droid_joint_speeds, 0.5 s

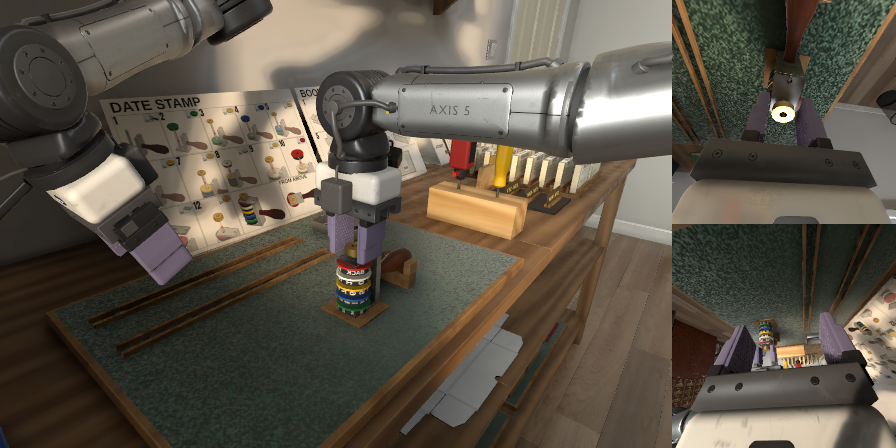R joints 60 17 -75 48 78 -98 29, 566 -182 978, -44 0 -90, 1 -100 0, 80. L joints 46 4 -90 90 46 -87 88, 345 -95 934, -1 0 -100, -1 100 0, 34. Torso joints 550. Base. Camera 719 208 1157, -69 -62 -37, -67 74 1

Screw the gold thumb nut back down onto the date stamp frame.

[0.00, 0.00, 0.00, 0.01, 0.00, 0.00, 0.00, 0.15, -0.38, -0.05, 0.46, 0.00, -0.39, -0.28, 1.72, 0.63, 0.000, 0.000, 0.000, 0.000]
